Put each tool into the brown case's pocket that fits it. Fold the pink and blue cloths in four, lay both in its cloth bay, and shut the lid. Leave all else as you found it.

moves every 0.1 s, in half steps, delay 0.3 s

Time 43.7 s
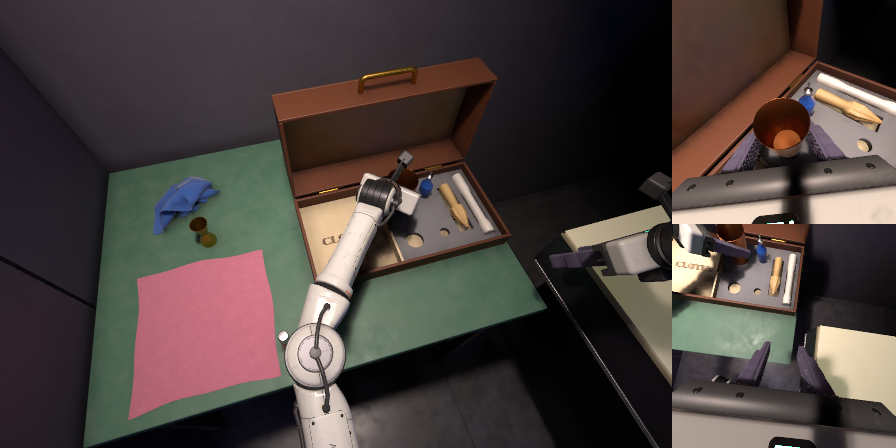C559 R601645316490593536596500527050e666592245 L536678382535570562587500451071e486634270

hold
hold
hold
L500500500500500500519
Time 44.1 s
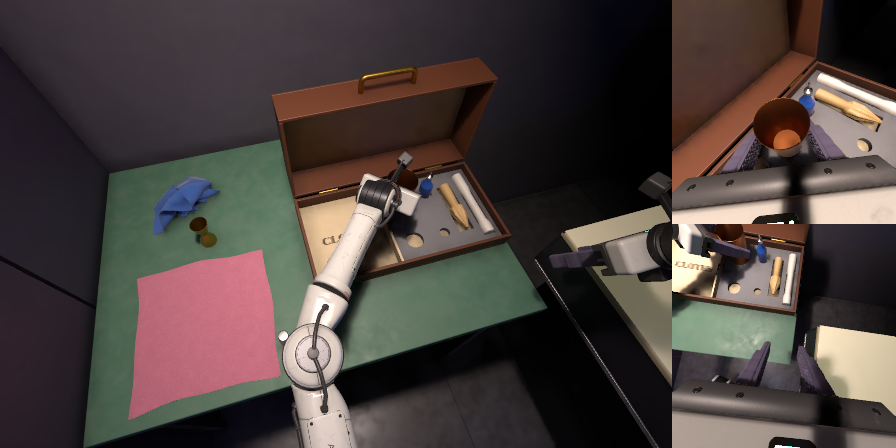C559 R601645317490593536596500527050e666592245 L536678382536570562587500451071e485634270

L500504500497500501500
L499504497495500502500
L493494490
L489474482499502502500
L473456468502504505500
L456446456506506511500
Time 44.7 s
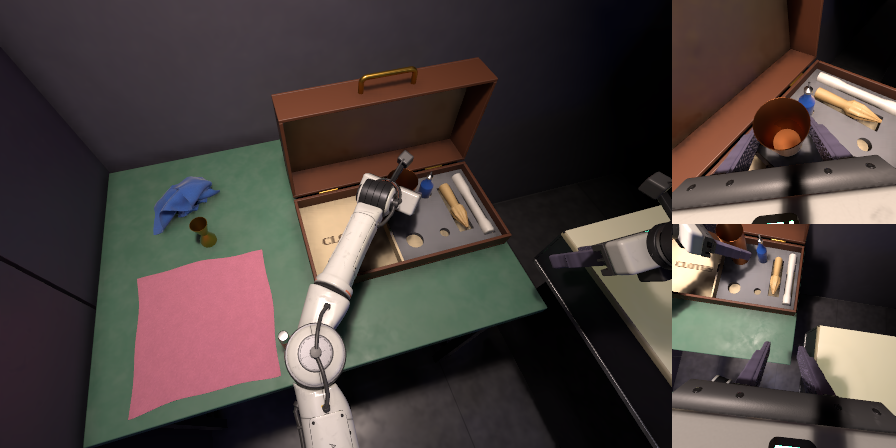C559 R601645316490593536596500527050e666592245 L536679382535571561587499451090e486634270

L431446453513514525500
L409458459520524544497
L388476467522534563500
L375490472522540573500
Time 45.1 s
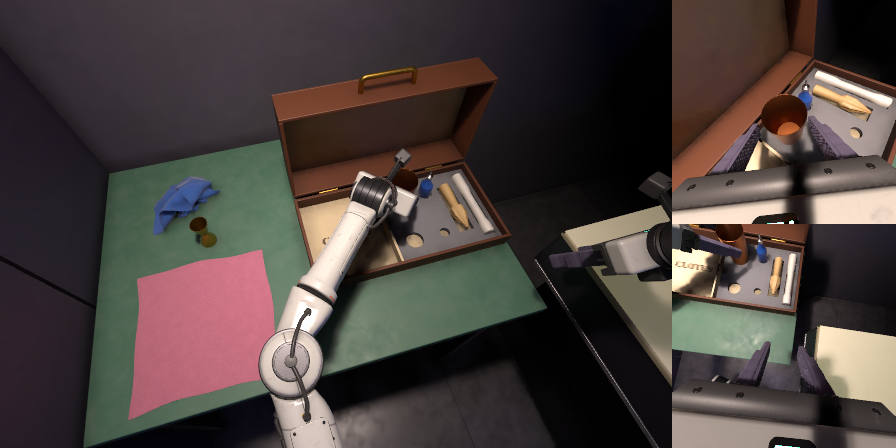C559 R601645317490593536596500527050e666592245 L530671375533572561586504449090e476628266

L369494474517540578500
L367494475511536577500
L367492475504532574500e464480459
L367492473498530572497e469478462
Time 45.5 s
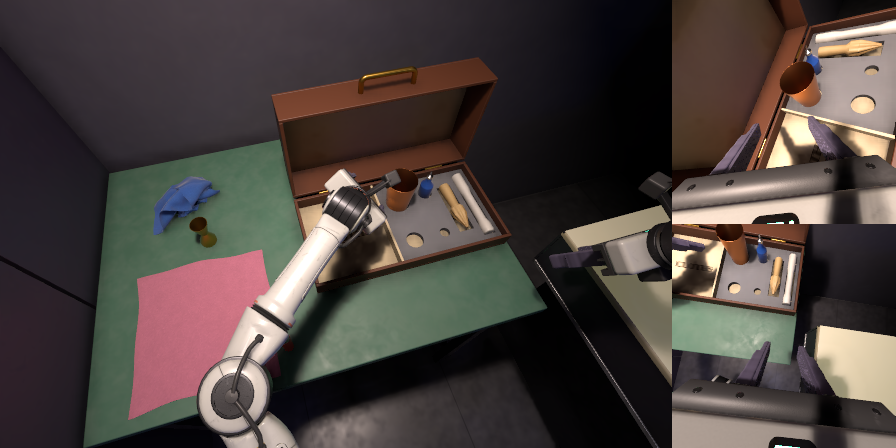C559 R601645317490593536596500527050e666592245 L507664368517572567561546435087e460623256

L366490472492526571500
L366490470486524569500
L368492471480526568500
L368496471475526565500
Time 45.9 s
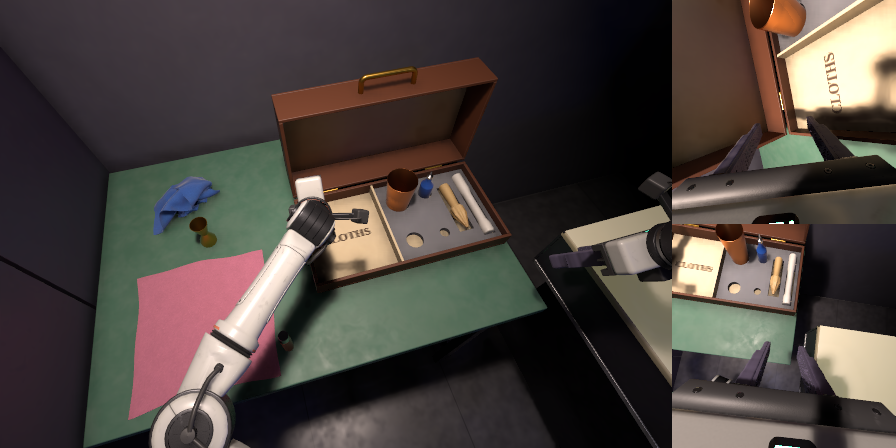C559 R601645317490593536596500527050e666592245 L478663362494571570508570429084e451619247

L367500468469524563500
L370500467466524559500
L380502470463522552500e500492496
L395502474465520543500e505492502
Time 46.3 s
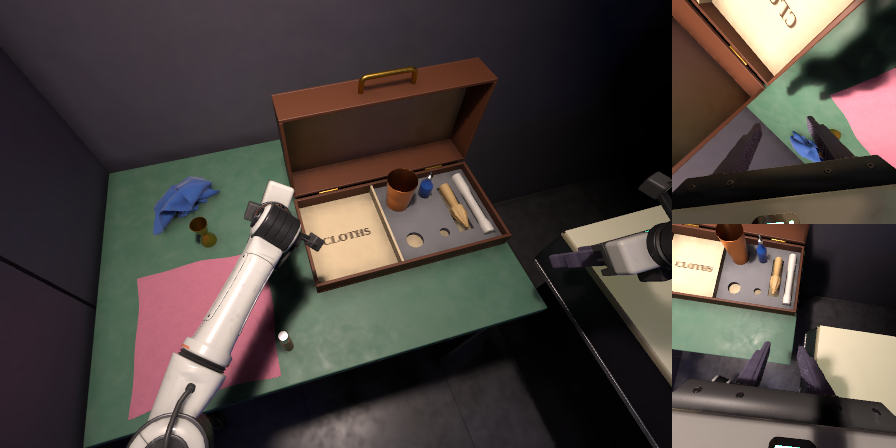C559 R601645316490593536596500527050e666592245 L449661356471572564461552424084e446618241

L427500482474514532500
L455502488483508519500
L478500495491504509500
L490502498
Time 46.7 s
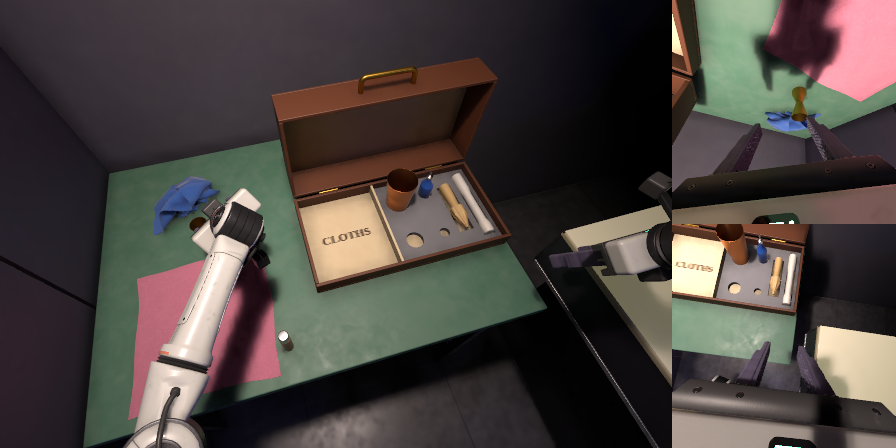C559 R601645316490593536596500527050e666592245 L423661349453572552435512425084e446617240

L496500498499500502500
hold
hold
hold
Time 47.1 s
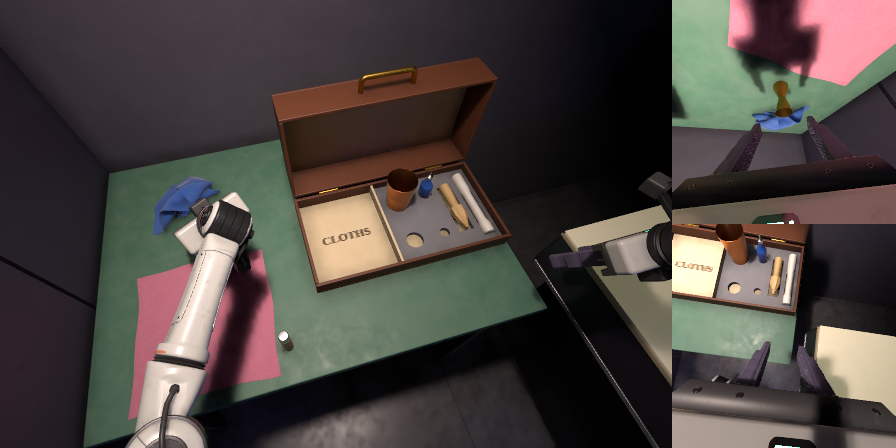C559 R601645317490593536596500527050e666592245 L416662348449571548431499427084e446617240

L495514506
L488530512503500499500
L478550519
L471558524
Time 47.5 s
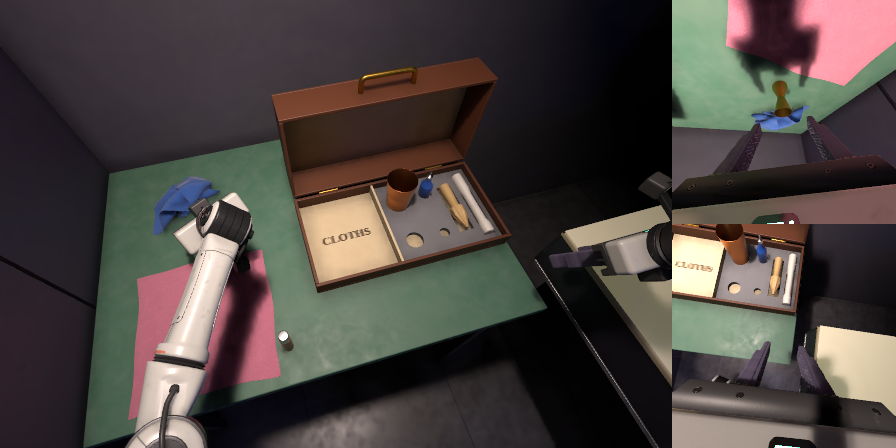C559 R601645316490593536596500527050e666592245 L416662348448571548431499427084e446617240

L473554525
L478542521
L483526512
L491514509
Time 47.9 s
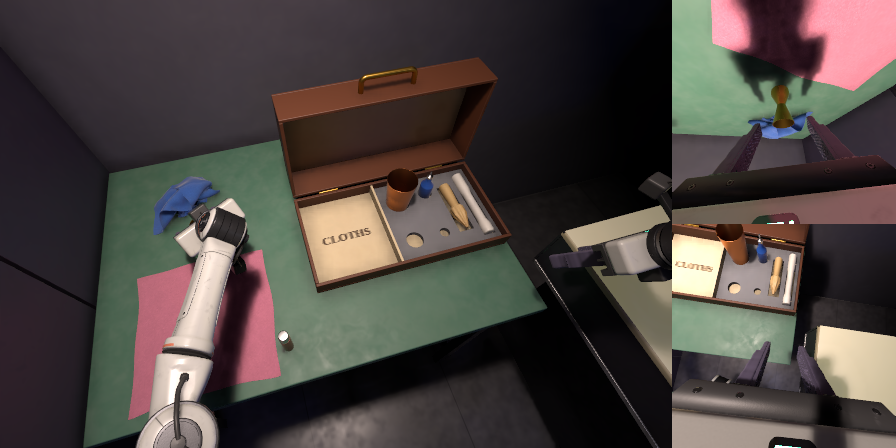C559 R601645317490593536596500527050e666592245 L411673352449571548431500427084e447621243

L496504505
hold
hold
L500500500500498500460
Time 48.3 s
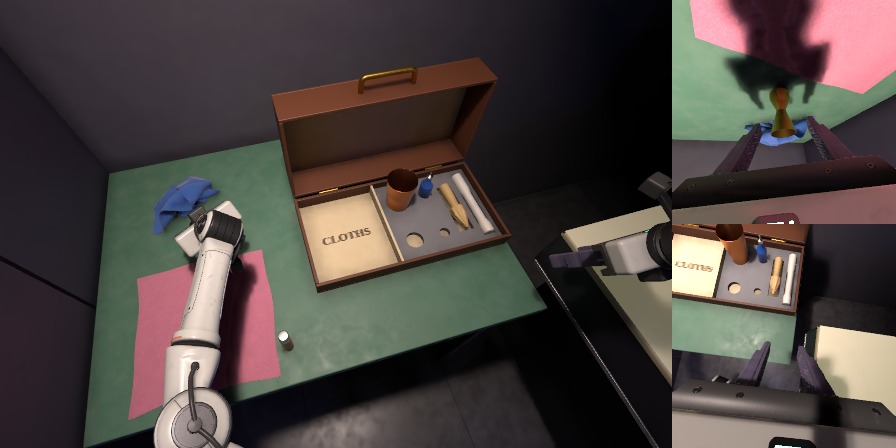C559 R601645317490593536596500527050e666592245 L408678355449571549431500427084e449625247

L500500500500498500460
L500500500500500500460
hold
L500500500500500500460
L500500500500500500460
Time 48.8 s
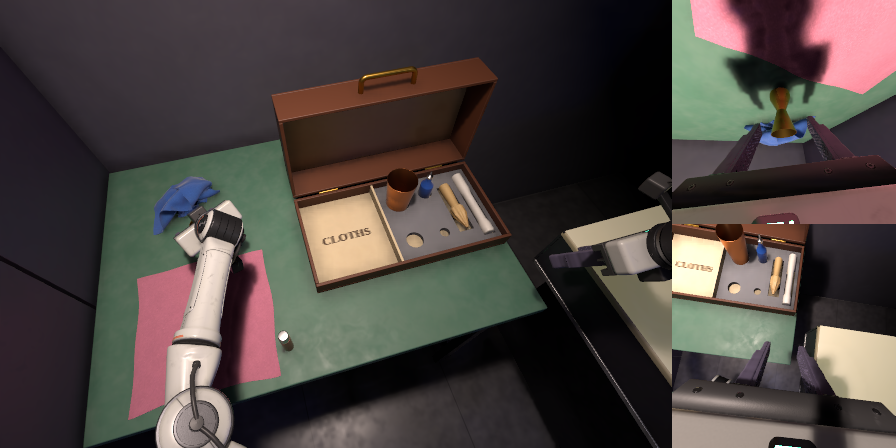C559 R601645317490593536596500527050e666592245 L408678355448571548432500427084e450625247

L500500500500500500460
L500500500500500500460
L500500500500500500460
L500500500500500500490
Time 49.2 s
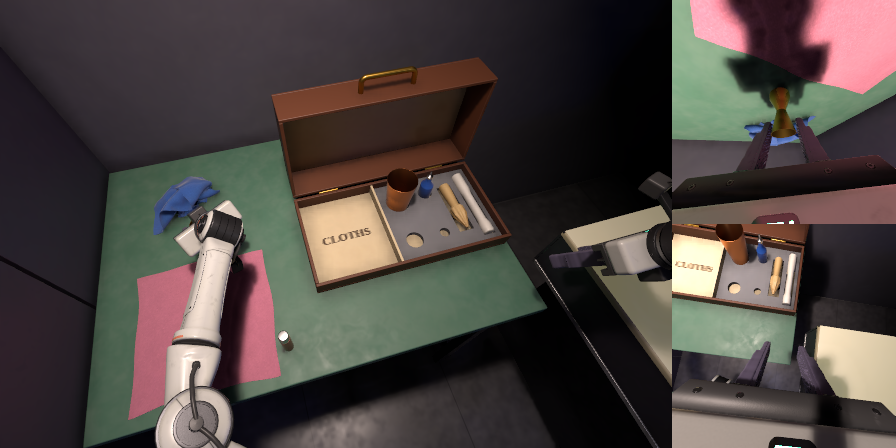C559 R601645317490593536596500527050e666592245 L408678355448571548432500427044e450625247

L500500500500500500490
L500500500500500500490
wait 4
L500492500
L502482501
L514470502500502500500
L533462504500504500500
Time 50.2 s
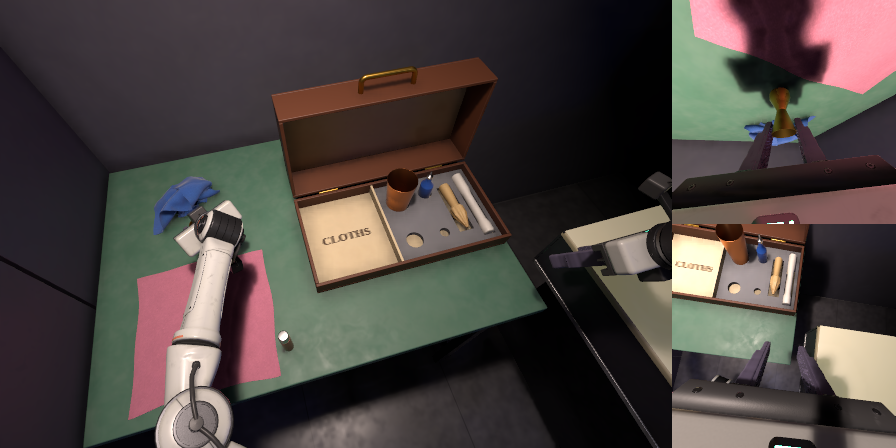C559 R601645317490593536596500527050e666592245 L408678355448571548432500427039e450625247

L559462505500508500500
L584468508500512500500
L604474508500514500500
L617478509500516500500e513470501
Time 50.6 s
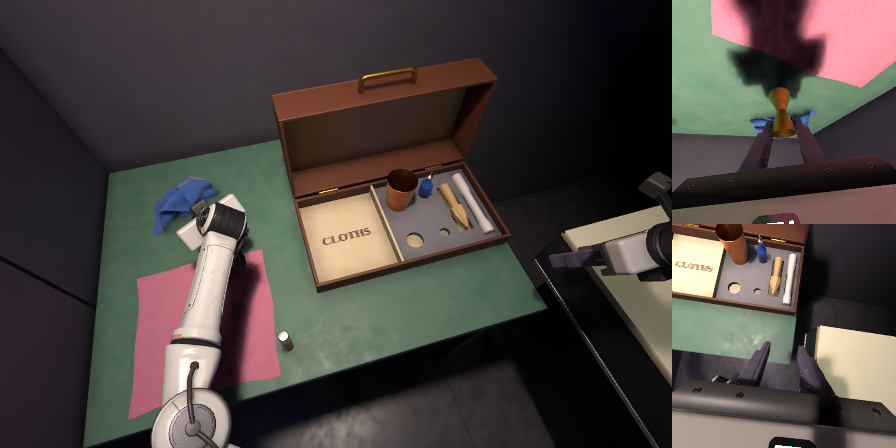C559 R601645317490593536596500527050e666592245 L413671355449571549430500428039e450623247

L620480511500518500500
L620480511498518499500
L620480511498518499500
L620480511500518500500
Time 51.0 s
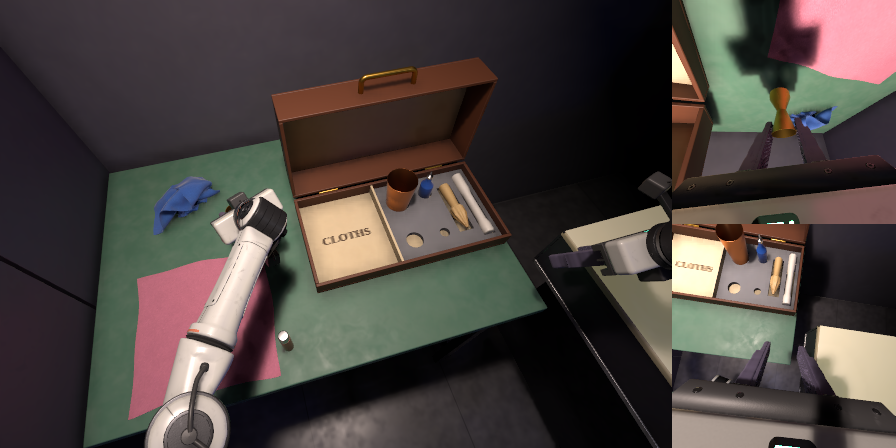C559 R601645317490593536596500527050e666592245 L436665357455570555423500437039e451617246

L623480510500522500500
L624482508500530500500
L625482506501540498500
L625486504499548497500
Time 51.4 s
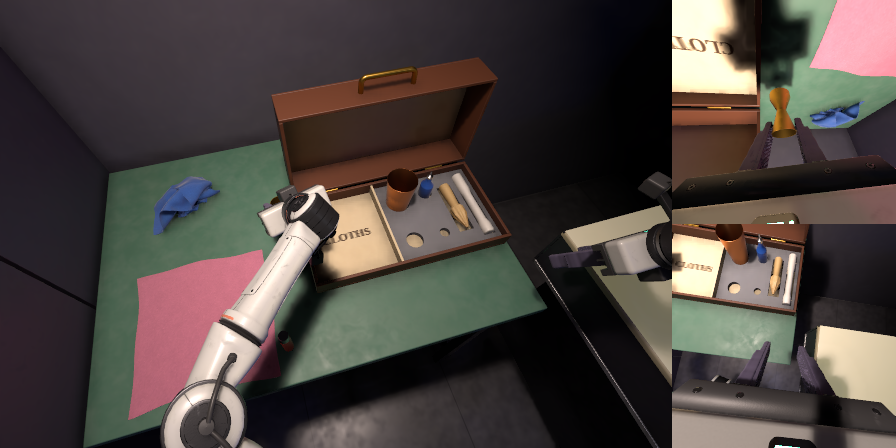C559 R601645317490593536596500527050e666592245 L462661359463570561415499448039e456613249

L629490501498550499500e511492505
L629496497500548500500e512494508
L627502492500542500500e514498508
L624512488501536498500e523502517
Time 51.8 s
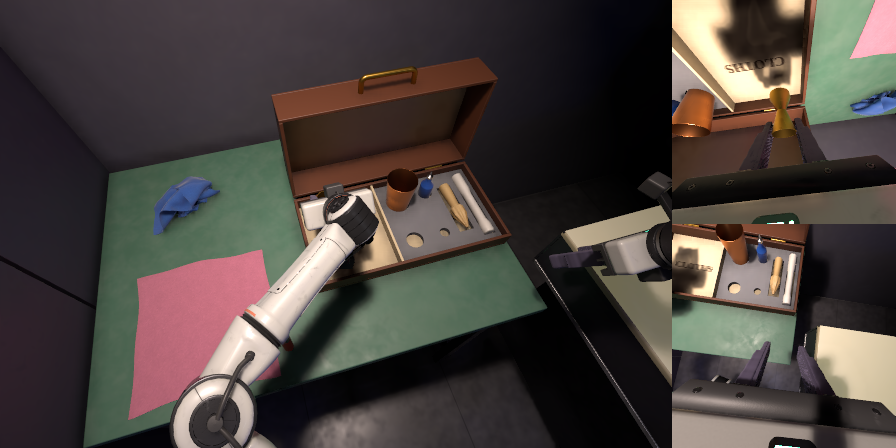C559 R601645316490593536596500527050e666592245 L490658360483571569403500477039e459611251

L624518484501530498500
L620522482500526500500
L609526483500524500500
L593530485500520500500
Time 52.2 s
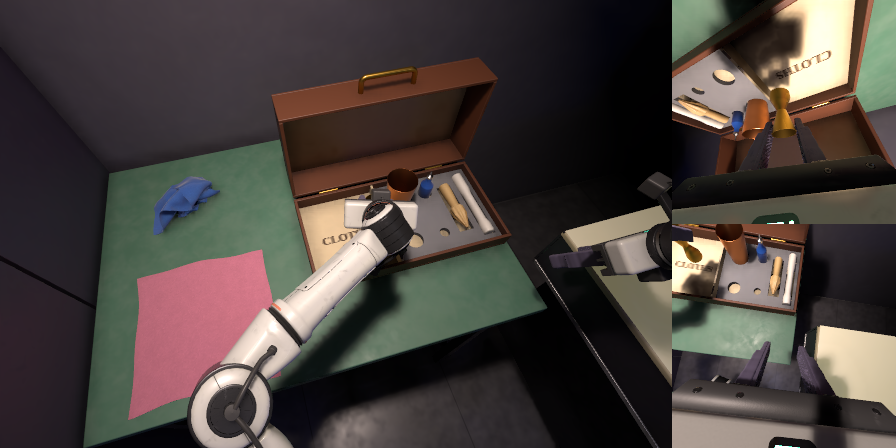C559 R601645317490593536596500527050e666592245 L517659358504571571400500506039e464610254

L564532490500514500500
L541532492498508499500
L519524498
L504516500501502498500
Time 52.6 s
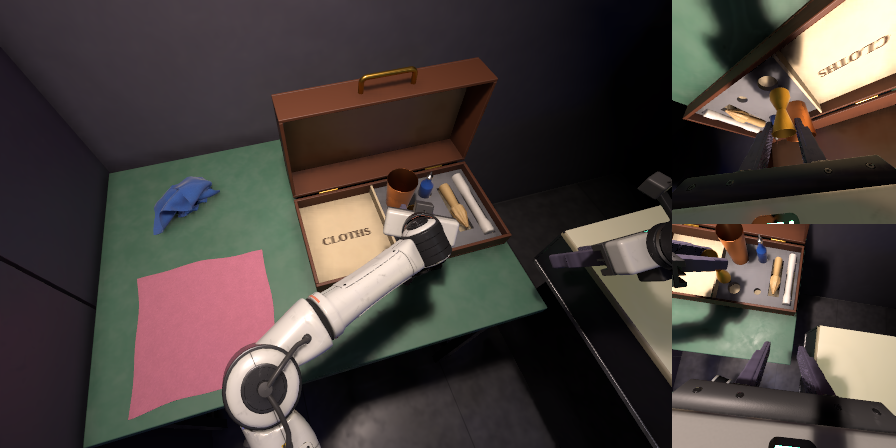C559 R601645317490593536596500527050e666592245 L540665355515571569403499522039e471612259

L500510500
hold
hold
hold
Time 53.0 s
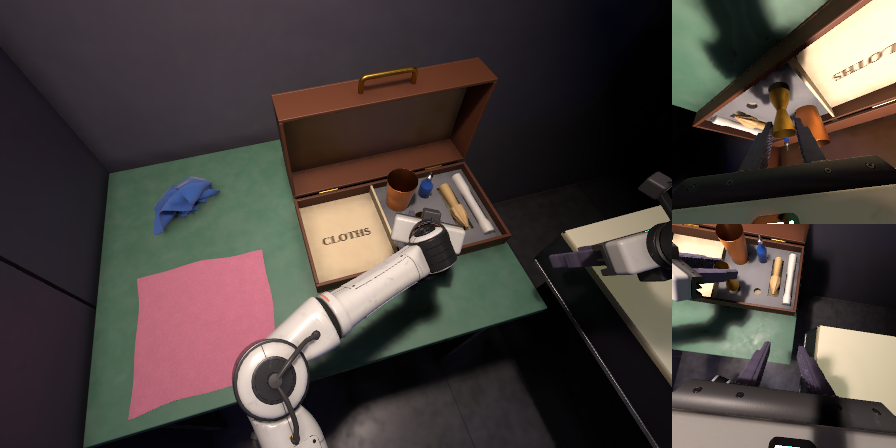C559 R601645317490593536596500527050e666592245 L543670354518571568403500525039e473614261

L499502502494500504500
L498506504481500507500
L501510503478500505500
L502512501483500503500
L501510503490498502500
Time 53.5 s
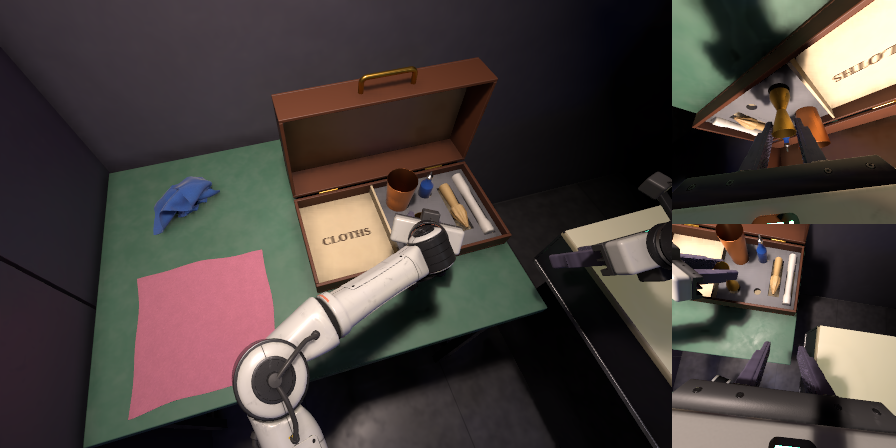C559 R601645316490593536596500527050e666592245 L543670354517572567403500525039e474614261

L501504507
L502502505502500501500
L500502500510500498500
L498500495514500498500
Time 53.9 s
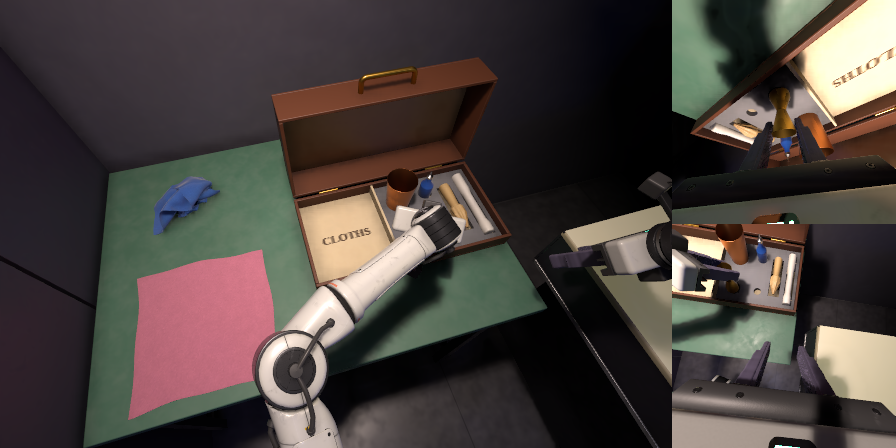C559 R601645317490593536596500527050e666592245 L543673355515581557403500525039e479615264

L496502494514500498500e477490487
L496504494511500496500
L499506493508500497500
L501506494507502499500
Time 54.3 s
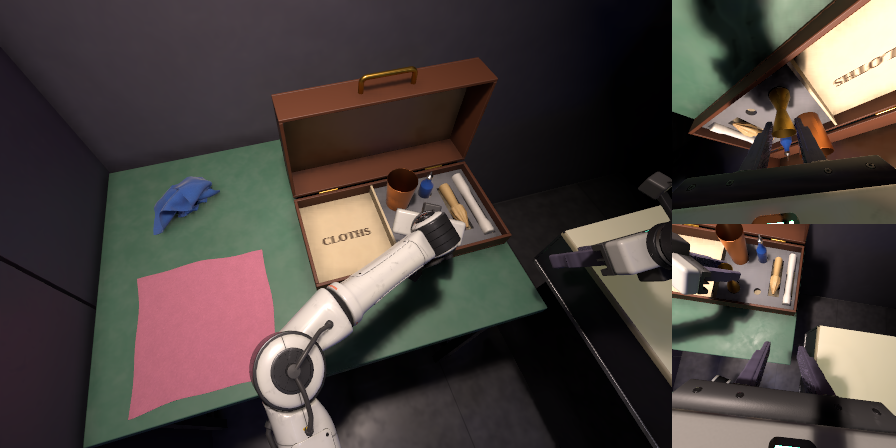C559 R601645317490593536596500527050e666592245 L543673355515577562403499525039e477615263

L500508496505502498500
L499506497503500499500
hold
hold
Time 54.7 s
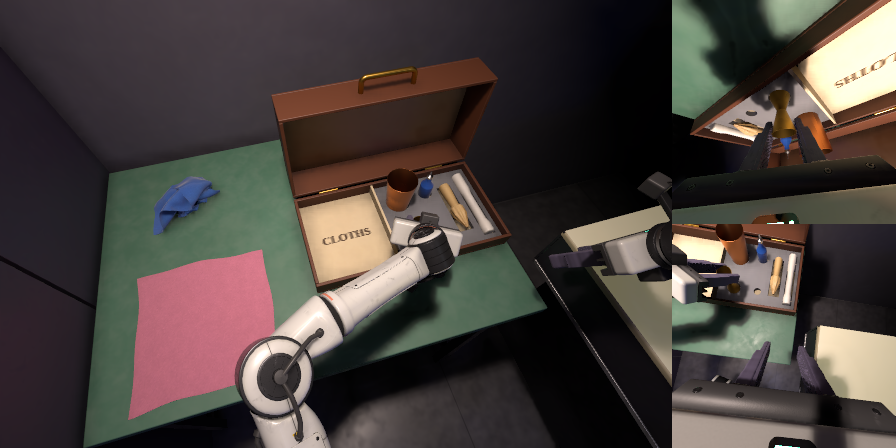C559 R601645317490593536596500527050e666592245 L543674354517572567403499525039e474614262

L500500500500500500516
hold
hold
hold
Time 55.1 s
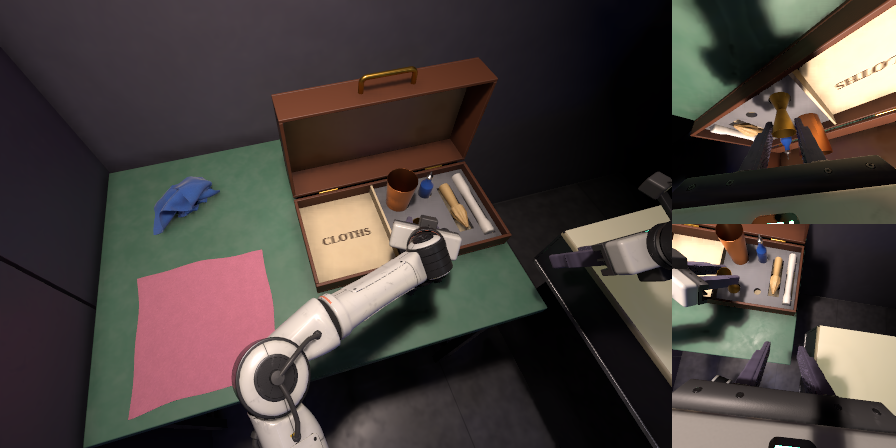C559 R601645317490593536596500527050e666592245 L543675354517571568403500525039e473615261

hold
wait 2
L499492493
L495478482
L484464467496494494500
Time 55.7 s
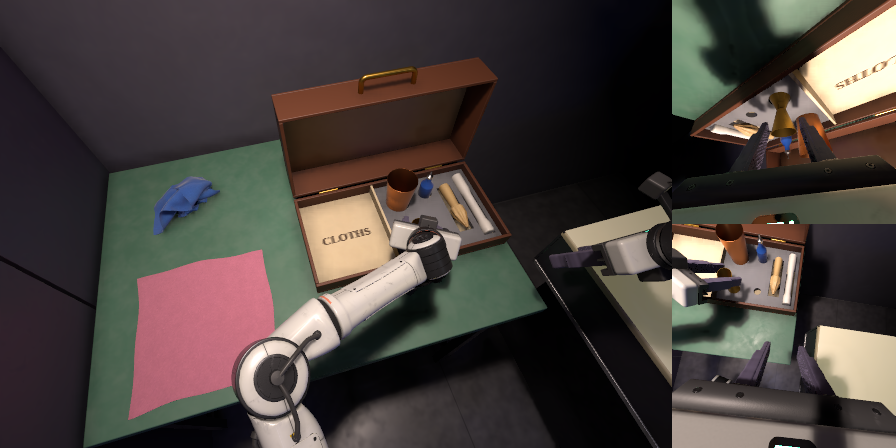C559 R601645317490593536596500527050e666592245 L543675353517571568403500525055e473615261

L470458449490488484500
L449462433480476471500
L429474424471462456503
L415486422466450445500e410514426
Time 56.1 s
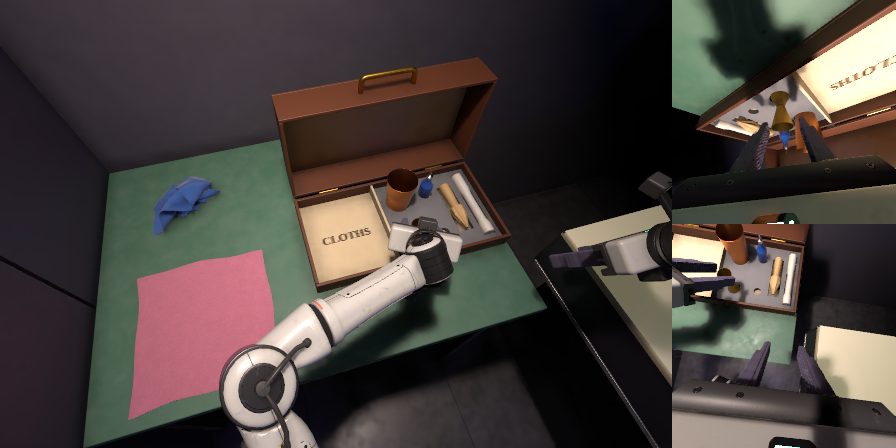C559 R601645317490593536596500527050e666592245 L540670348518572567402503522055e470612259

L405498419462440439500e410524417
L401502418458436437500e415534411
L400502420457434439500
L400502420456432443500
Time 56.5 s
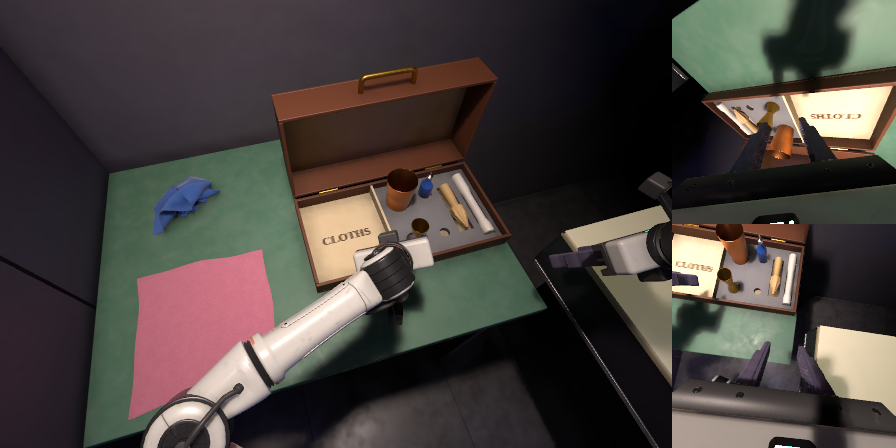C559 R601645317490593536596500527050e666592245 L524664332524578558408538488058e453613246

L400502420452430445503
L398502419451430449500
L398502419449430453500
L398504419447430458500
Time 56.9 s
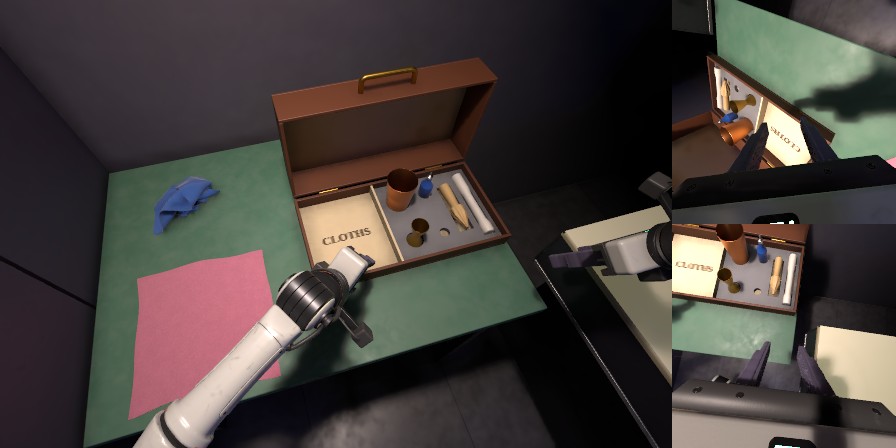C559 R601645317490593536596500527050e666592245 L503665314534581548451558435061e436621226

L398504421447430463500
L403506428450436469500
L410508437456444476500
L428508454467458485500
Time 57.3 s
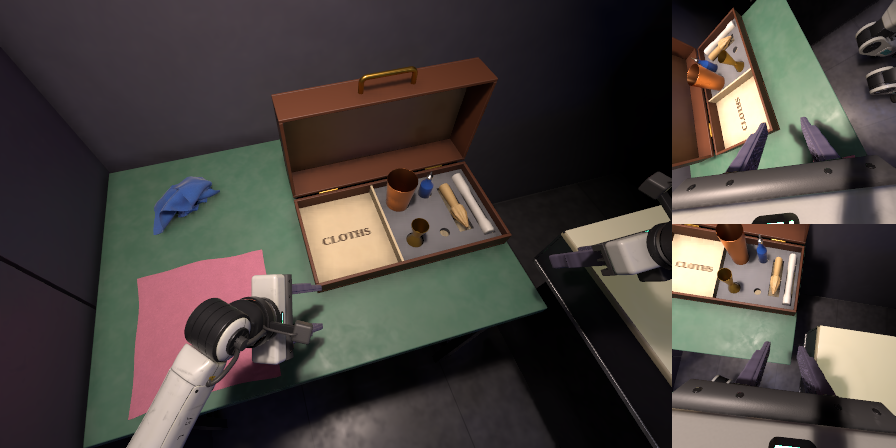C559 R601645316490593536596500527050e666592245 L481665297540584536511535407061e429631208

L451506471477472492500
L474504486486486496500
L488502492494494499500
hold
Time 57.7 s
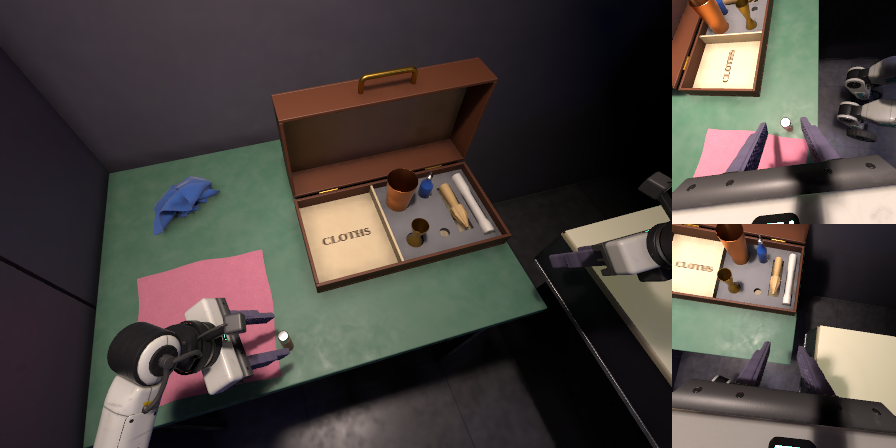C559 R601645316490593536596500527050e666592245 L464666285542586528549504413061e428638198

L498500499
L499500502500500500500
hold
hold
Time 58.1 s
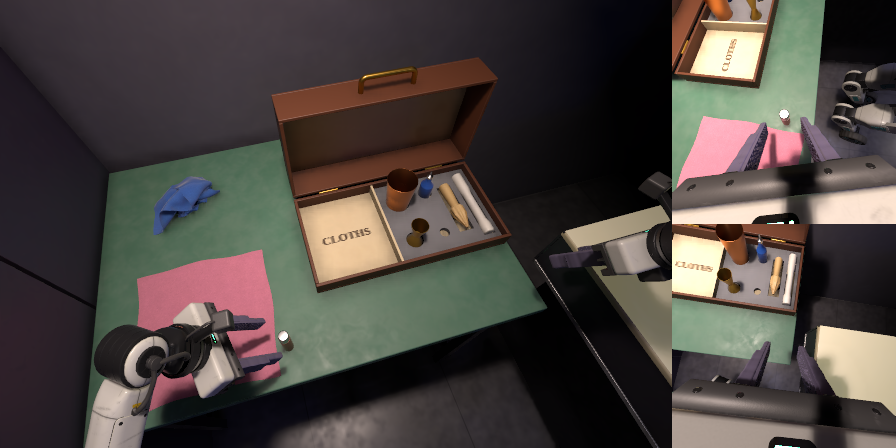C559 R601645316490593536596500527050e666592245 L462667284542587526553500415061e428638197

L507516503
L515534507
L525556513
L532568517
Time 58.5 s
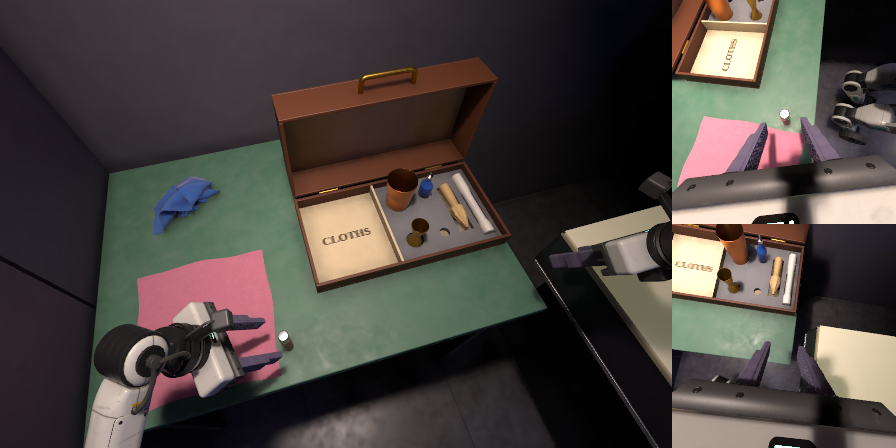C559 R601645317490593536596500527050e666592245 L462667284542587526553500415061e428638198

L530564516
L523550513
L516534509
L510520507
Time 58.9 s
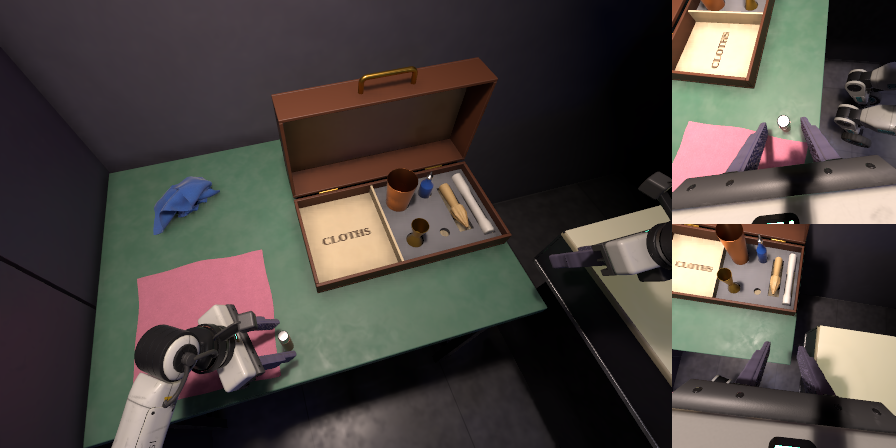C559 R601645317490593536596500527050e666592245 L468679287542587526553500415061e428639197

hold
hold
L500500500501500498460
L500500500501500498460
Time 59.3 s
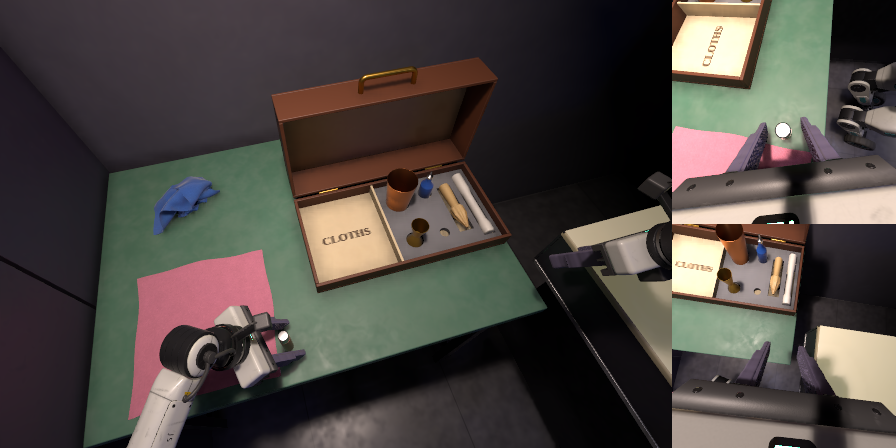C559 R601645317490593536596500527050e666592245 L471686289542587526553500415061e428639198

L498500499500500500460
L500500500
L500500500500500500460
L500500500500500500477
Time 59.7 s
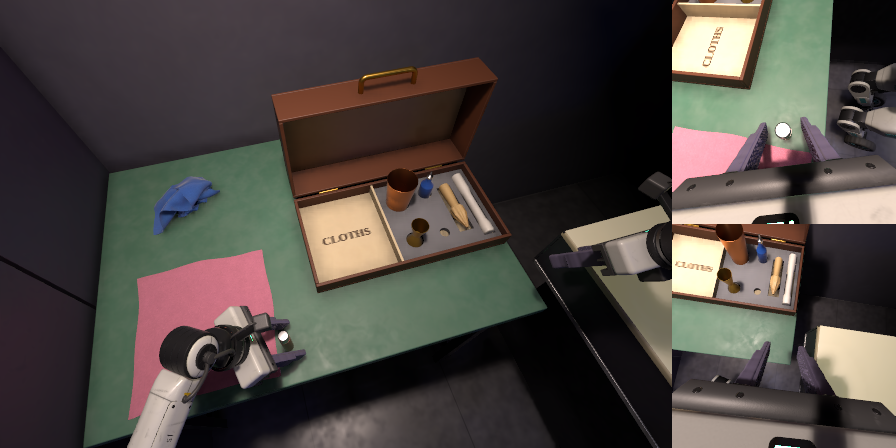C559 R601645317490593536596500527050e666592245 L471686289543586526553500415055e428639198

hold
hold
hold
hold
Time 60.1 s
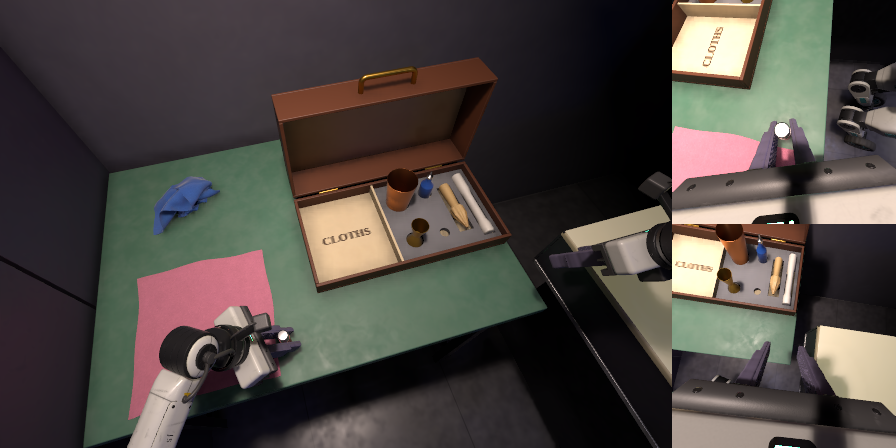C559 R601645317490593536596500527050e666592245 L471686289543587526553500415022e428639198

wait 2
L500492500
L502480501
L514468508
L529458518
L550454531
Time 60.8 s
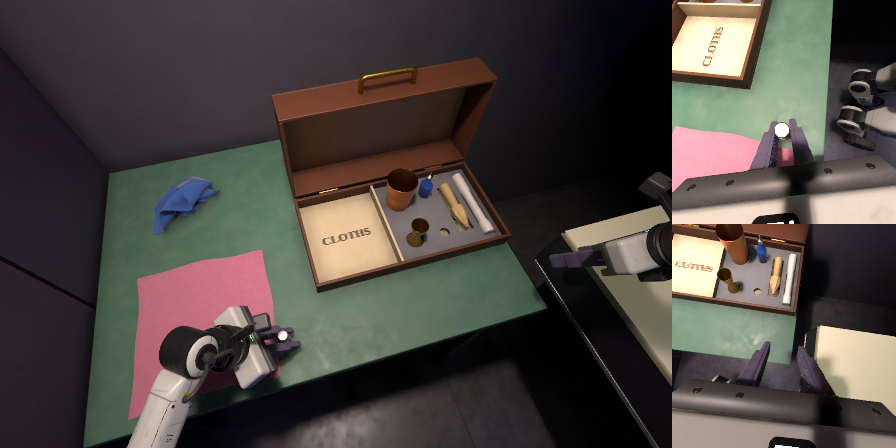C559 R601645317490593536596500527050e666592245 L470685289543587526553500415020e428639198

L571454543500502500500
L586456552
L597460557
L602466561501502498500e534448584
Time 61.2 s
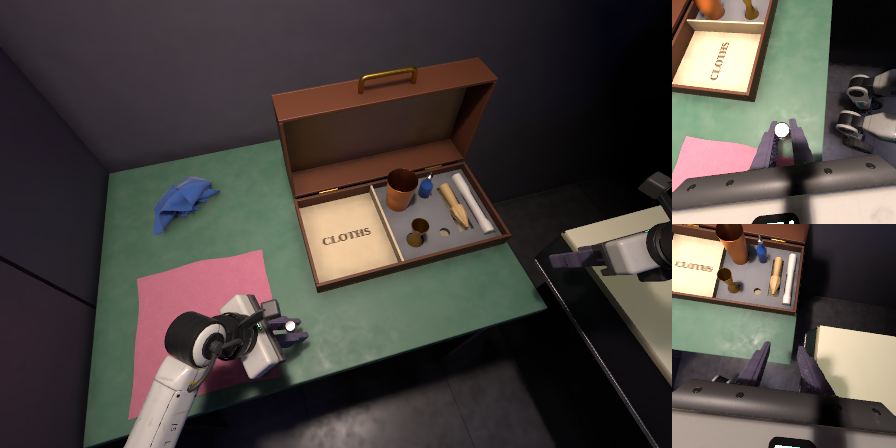C559 R601645317490593536596500527050e666592245 L475678291542587526553500415020e428636204

L603472560e542452583
L603478560e549460581
L605484559
L606488561
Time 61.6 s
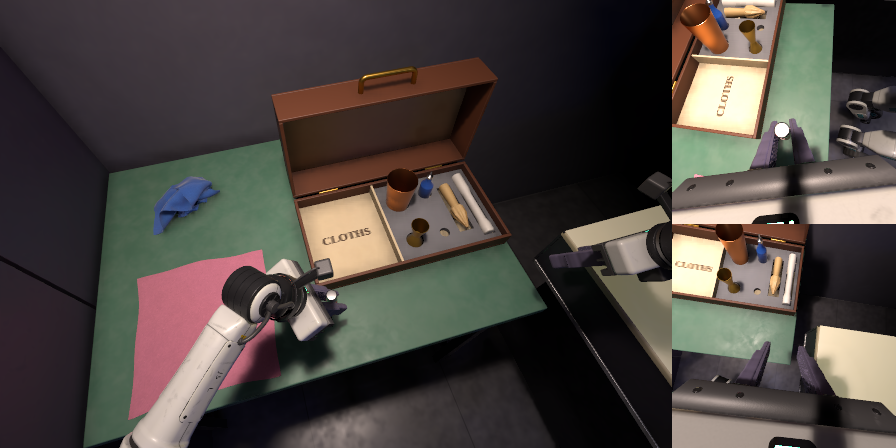C559 R601645317490593536596499527050e666592245 L497669305543587525551499414020e434626223

L606490561
L607492560
L606492561
L603494564e594482564
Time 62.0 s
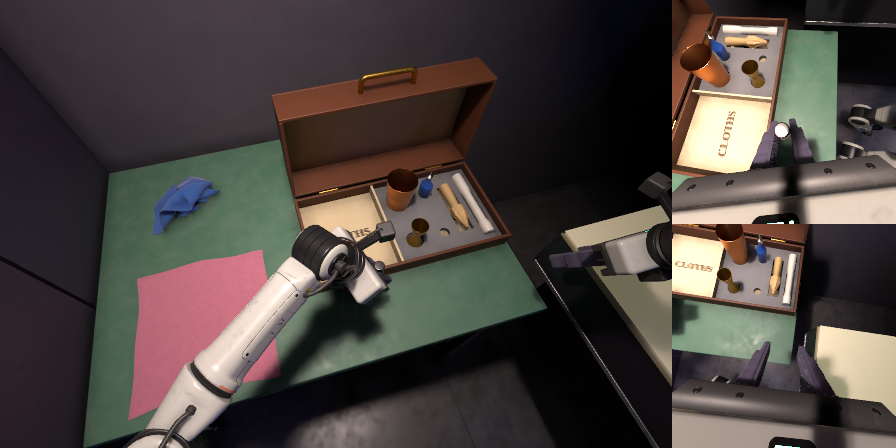C559 R601645317490593536596499527050e665592245 L517665316543587524551499414020e447618241

L597500566
L584512576
L572526583
L556538585
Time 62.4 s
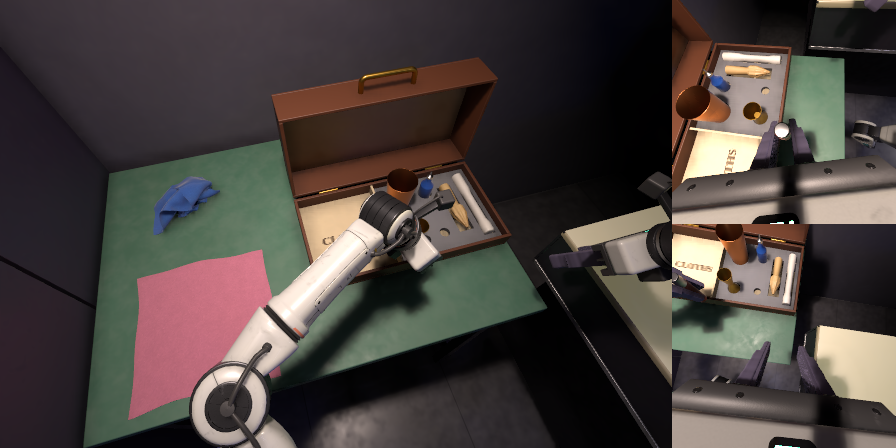C559 R601645317490593536596499527050e666592245 L543663330543587524551499414020e466614257

L541546578
L526548560
L513544539
L503530521
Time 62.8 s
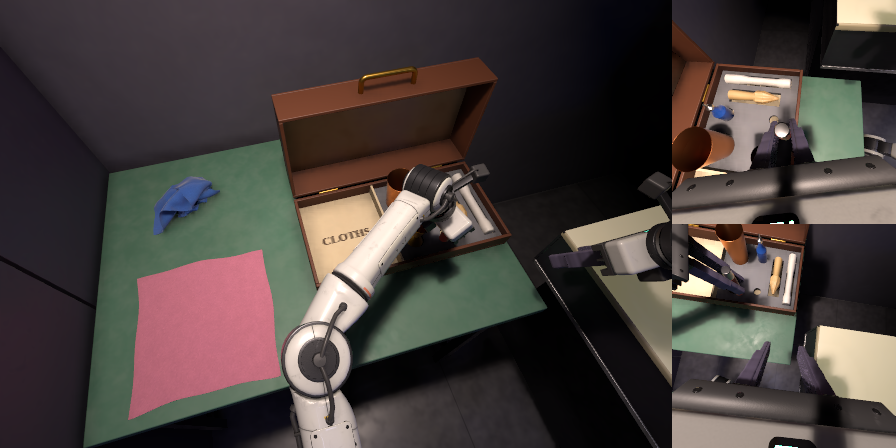C559 R601645317490593536596499527050e666591245 L560668347543587524551499414020e490618268

L499518508502500501500
L497510503
L497506501
hold
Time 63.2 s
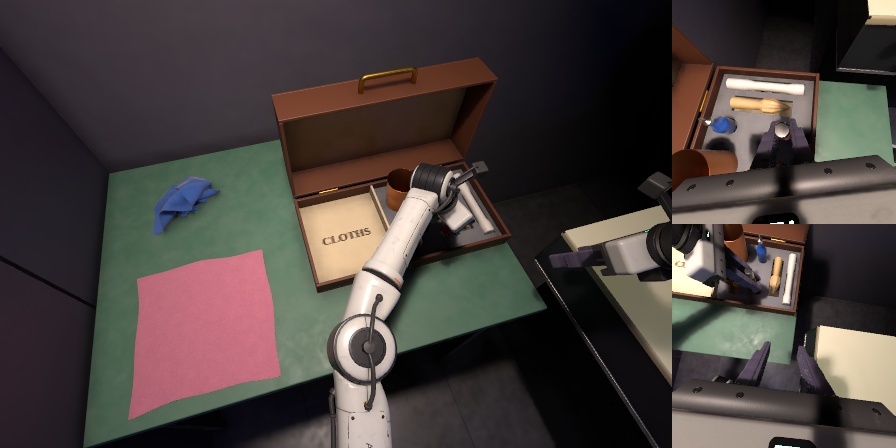C559 R601645317490593536596500527050e666592245 L564677356543586525551499414020e502625272

hold
hold
L500500500502500496500
L503502503508500488500
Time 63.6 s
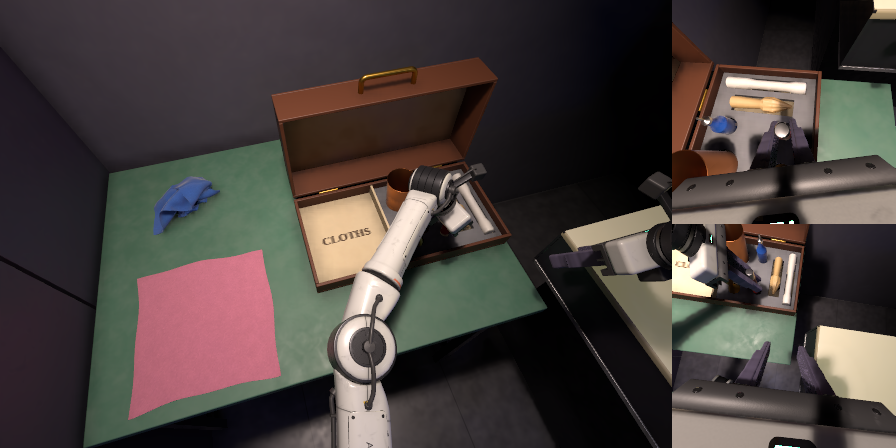C559 R601645317490593536596500527050e666592245 L564678356543587525551500414020e502626272

L503506503509500484500
L499506502506500487500
L498504499503500493500
L497504497502500496500
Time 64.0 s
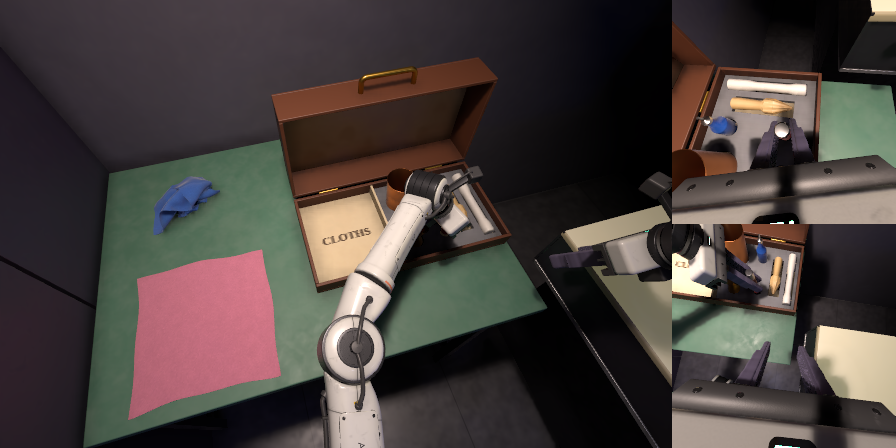C559 R601645317490593536596500527050e666592245 L564679357547583528551500414020e498627272

L496504498499500502500
L499506502494500508500
L504508502492500512500
L504510502494500513500
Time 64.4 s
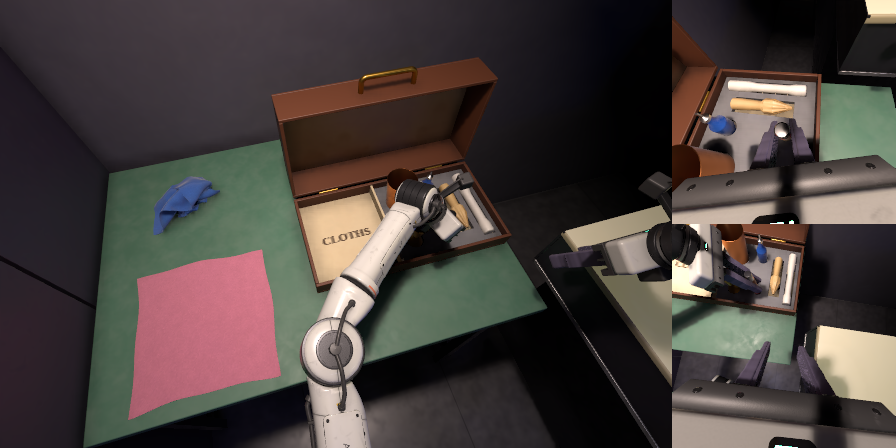C559 R601645317490593536596500527050e666592245 L564680356551580530551500414020e491629271

L504510502496500509500
L502510501497500507500
L502510501
L500506500
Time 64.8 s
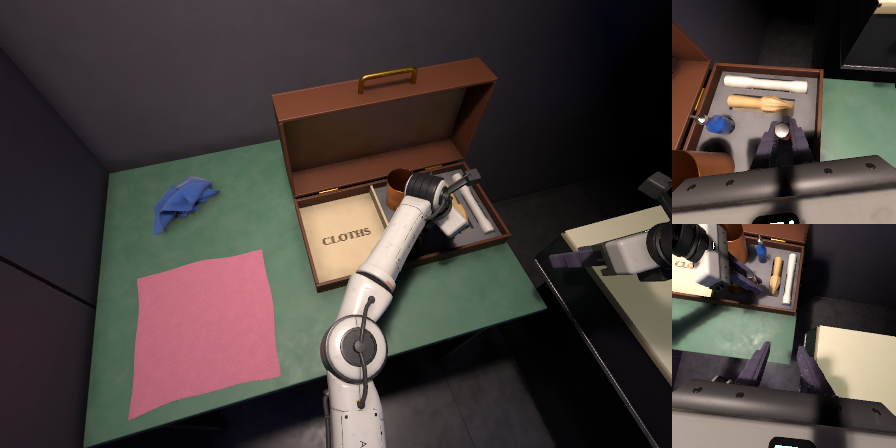C559 R601645317490593536596500527050e666592245 L564682357545585526551500414020e499628272

hold
hold
hold
L500500500500500500515
